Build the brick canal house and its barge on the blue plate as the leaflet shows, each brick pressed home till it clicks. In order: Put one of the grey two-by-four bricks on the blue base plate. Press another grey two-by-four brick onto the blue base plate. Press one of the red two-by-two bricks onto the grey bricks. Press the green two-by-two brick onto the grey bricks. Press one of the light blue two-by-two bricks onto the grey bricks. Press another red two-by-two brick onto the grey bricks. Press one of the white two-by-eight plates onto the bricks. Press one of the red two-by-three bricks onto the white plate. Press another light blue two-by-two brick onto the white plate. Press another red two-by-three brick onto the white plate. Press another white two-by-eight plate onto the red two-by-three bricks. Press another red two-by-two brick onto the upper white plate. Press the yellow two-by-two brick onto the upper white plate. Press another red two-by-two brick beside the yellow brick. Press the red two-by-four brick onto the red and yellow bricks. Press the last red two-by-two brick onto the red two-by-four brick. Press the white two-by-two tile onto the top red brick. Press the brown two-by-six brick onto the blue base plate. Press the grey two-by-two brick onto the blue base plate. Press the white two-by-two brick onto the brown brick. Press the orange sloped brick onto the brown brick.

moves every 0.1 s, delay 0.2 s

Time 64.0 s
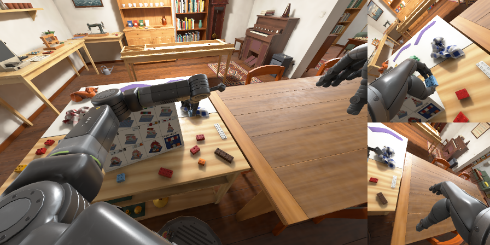C545 R591538316500600500526500597096t515488623i521606624m504606625r487607622l472604602e627525236 L511595373500600500516500401025t515473624i524433625m505433625r490458556l478458551e437558338 E525542

L498470483500519500500e484485497
L498470483499519500500
L497470482499519500500
L498470482500519500500
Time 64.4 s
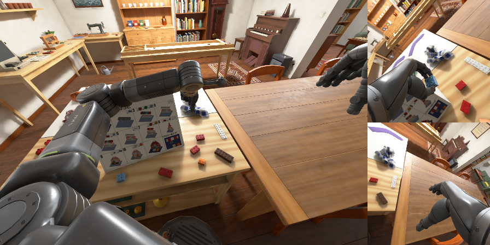C545 R591538316500600500526500597096t515488623i521606624m504606625r487607622l472604602e627525236 L511583367500600501491501400025t515473624i524433625m505433625r490458556l478458551e431552336 E525542

L498470483500519500500
L498470482500519500500
L498471483500518500500
L498474484500516500500
